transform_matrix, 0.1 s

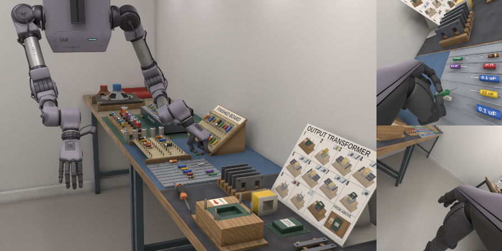R 621 -39 901, 0 -1 -100, 100 0 0, 96, tips 15 -12 123, 26 105 124, 5 106 125, -16 106 122, -40 102 103. L 346 481 857, -5 1 -100, -61 -79 2, 0, tips 15 -36 108, 22 -54 110, 5 -44 64, -12 -42 56, -27 -39 52. Base. Camera 2176 -24 1516, -94 23 -27, 24 97 1
right matrix: 0.000 1.000 0.001 0.621 1.000 0.000 -0.011 -0.039 -0.011 0.001 -1.000 0.901; gripper: 0.096; thumb: 0.015 -0.012 0.123; index: 0.026 0.105 0.124; middle: 0.005 0.106 0.125; ring: -0.016 0.106 0.122; little: -0.040 0.102 0.103
left matrix: 0.793 -0.608 -0.046 0.346 -0.608 -0.794 0.005 0.481 -0.040 0.024 -0.999 0.857; gripper: 0.000; thumb: 0.015 -0.036 0.108; index: 0.022 -0.054 0.110; middle: 0.005 -0.044 0.064; ring: -0.012 -0.042 0.056; little: -0.027 -0.039 0.052
base: 0.000 0.000 0.000

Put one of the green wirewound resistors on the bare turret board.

right matrix: 0.001 1.000 0.002 0.621 1.000 0.000 -0.011 -0.038 -0.011 0.002 -1.000 0.901
left matrix: 0.703 -0.702 -0.111 0.297 -0.708 -0.706 -0.023 0.461 -0.062 0.094 -0.994 0.856; thumb: 0.016 -0.041 0.106; index: 0.022 -0.048 0.106; middle: 0.005 -0.045 0.063; little: -0.027 -0.040 0.051
